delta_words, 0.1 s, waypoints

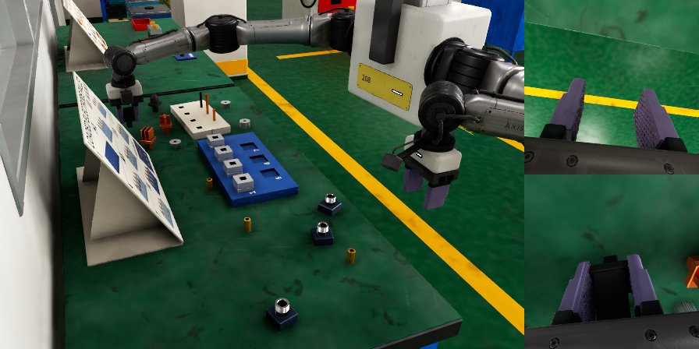R -401 573 1320, 0 100 0, 92 0 39, 33. L 304 481 753, 0 100 0, -35 0 94, 52. Base. Camera 630, 0 51 86, 100 0 0

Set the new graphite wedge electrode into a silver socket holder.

R right 39 up 26 near 21 ccw 16 close 33 L up 1 tipaway 0 B500500500
